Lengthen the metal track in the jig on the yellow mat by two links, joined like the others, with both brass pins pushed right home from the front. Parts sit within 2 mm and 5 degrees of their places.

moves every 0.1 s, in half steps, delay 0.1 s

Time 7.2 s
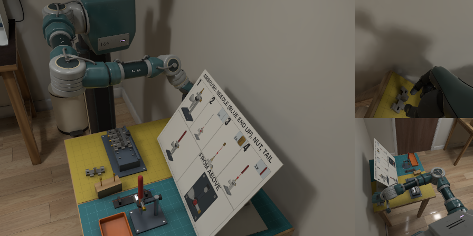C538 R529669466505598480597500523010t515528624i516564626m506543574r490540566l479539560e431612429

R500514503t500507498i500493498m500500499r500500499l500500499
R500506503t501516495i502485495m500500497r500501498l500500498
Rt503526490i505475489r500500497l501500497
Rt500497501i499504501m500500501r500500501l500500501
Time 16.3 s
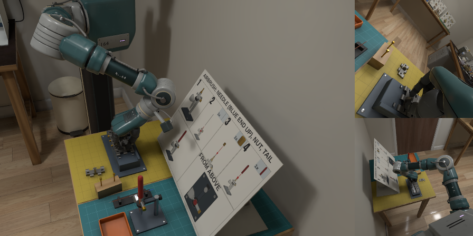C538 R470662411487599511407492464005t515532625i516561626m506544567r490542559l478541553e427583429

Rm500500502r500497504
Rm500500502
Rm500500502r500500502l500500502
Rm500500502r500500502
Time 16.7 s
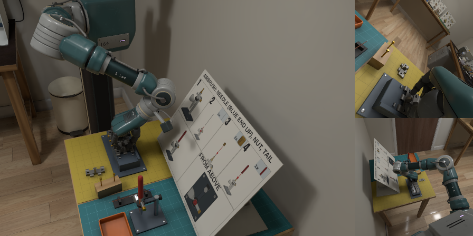C538 R470662411487599511407492464008t515530624i515563625m506544572r490539564l479539557e427583429

Rl500500502
Rm500500501r500501501
Rm500500501r500501501
R500498503
R500492503
R499484501499500499500
R488474495497498497500
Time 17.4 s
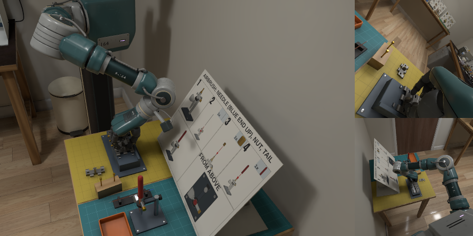C538 R470662411487599511407492464008t515530624i515564625m507544574r491540566l479539559e427583429

R474470485494498495500
R454478470491498492500e447476493
R437490457488498489500e430480491
R429506453488498489500e423490490
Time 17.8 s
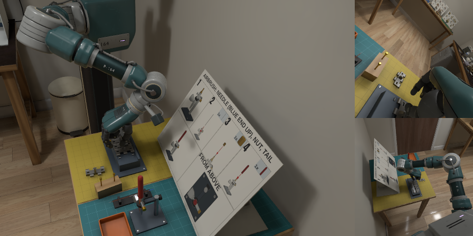C538 R464657406491599507407494463008t515530624i515564625m507544574r491540566l479539559e419578428

R431518454488498489500e426502490
R447518466490500491500e443502495
R465512479493500493500e463506496
R484504491
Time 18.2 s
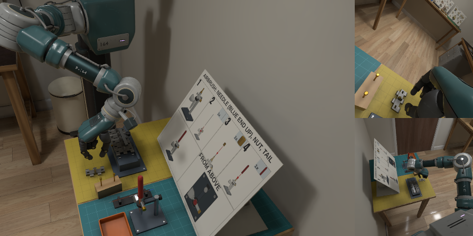C538 R451660397499600499407499463008t515530624i515564625m507544574r491540566l479539559e405577427

hold
hold
hold
R500508503
R499520501500502500500
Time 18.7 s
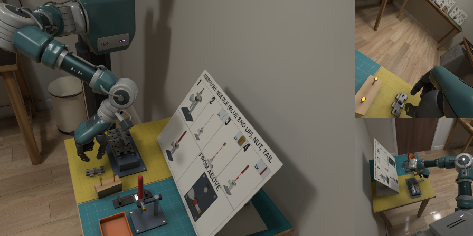C538 R450661396499600498407499463008t515530624i515564625m507544574r491540566l479539559e402578427

R499534501501502499500
R499540501501502499500
R500536503
R500530503500502500500
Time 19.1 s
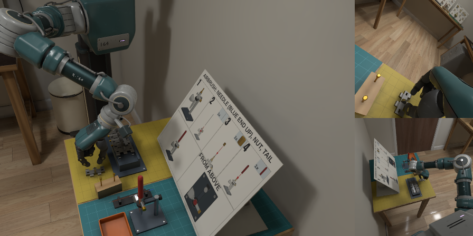C538 R449667396500600499407500464008t515530624i515564625m507544574r491540566l479539559e403581426

R500518503e497524495
R500510503e491524495
Re493518496
R500500503
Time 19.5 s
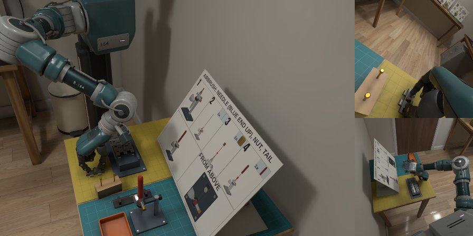C538 R449671396500600499407500464008t515530624i515564625m507544574r491540566l479539559e403585425

hold
hold
Rt500503500i501496500
hold
Ri500496500
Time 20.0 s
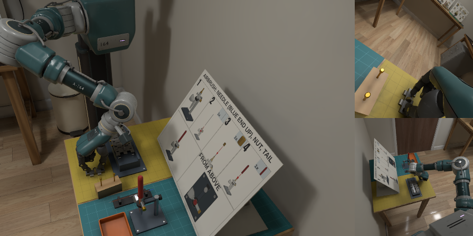C538 R449672396500600499407500464008t515530624i515563625m507544574r491540566l479539559e402586424

Rt499503500i500496500
Ri500496500
Rt500503500i501495500
Rt500503500i500495500
